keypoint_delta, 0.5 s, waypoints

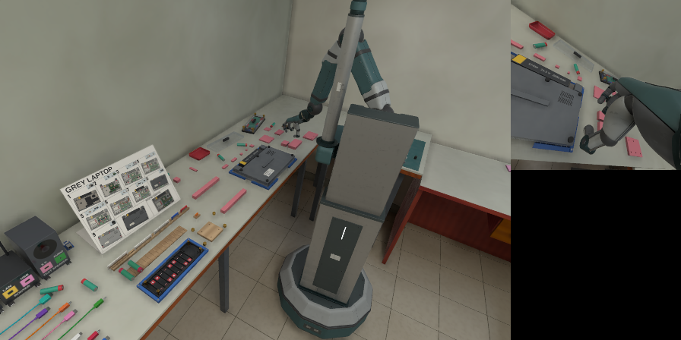R 237 763 1412, -3 100 0, -62 -2 78, 34, tips 16 13 110, 16 80 111, 6 44 74. Base. Camera 1737, 3 58 81, 100 -5 0

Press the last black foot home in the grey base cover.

R501501501504499497498499504t500500500i500500500m500500500 B500500500
